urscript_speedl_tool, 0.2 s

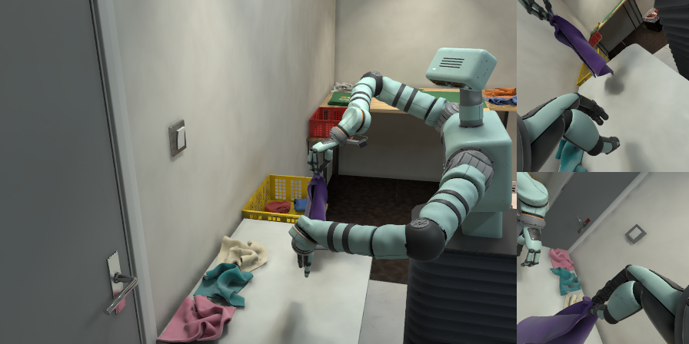R 160 560 1444, -25 97 -7, -93 -26 -28, 0, tips 10 25 104, 17 37 104, 6 39 105. L 106 762 1205, 0 100 5, 8 5 -100, 32, tips 13 -17 104, 18 -61 105, 3 -62 105. Base. Camera 997, -1 36 93, 100 3 0

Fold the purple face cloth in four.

speedl(in_tool([0.043, 0.067, -0.066, -0.16, -0.09, 0.41]), a=5) # right
rq_move(254) # right
set_thumb([0.000, 0.000, 0.000]) # right
set_index([0.000, 0.000, 0.000]) # right
set_middle([0.000, 0.000, 0.000]) # right
speedl(in_tool([-0.002, 0.049, -0.016, 0.00, 0.00, 0.08]), a=5) # left
rq_move(154) # left
set_thumb([0.000, 0.000, 0.000]) # left
set_index([0.000, 0.000, 0.000]) # left
set_middle([0.000, 0.000, 0.000]) # left
set_base([0.000, 0.000, 0.00])
